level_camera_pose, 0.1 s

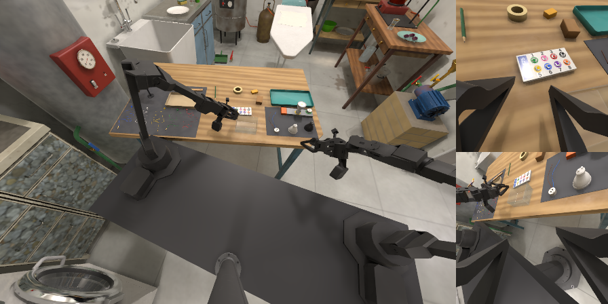R 324 511 350, -53 65 55, 85 43 31, 66. L 16 628 655, 32 71 63, 86 7 -51, 48. Camera 691, 0 85 52, 100 0 0
R581628337447565555585543531066 L504657414532571563586507449048

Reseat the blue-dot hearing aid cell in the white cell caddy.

L508658417528573562587508452042
